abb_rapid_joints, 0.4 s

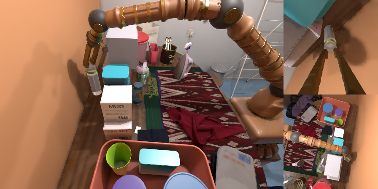R joints 4 53 49 -20 54 42, 1282 -186 271, 40 -31 -86, 61 79 0, 28. Camera 1007 574 735, -8 -71 -70, -100 5 6
MoveAbsJ [4.4,53.4,48.8,-20.1,53.6,41.6], vmax, fine, tool0;
g_MoveTo 27.9;

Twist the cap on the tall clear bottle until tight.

MoveAbsJ [2.1,62.2,32.3,-27.7,72.4,66.8], vmax, fine, tool0;
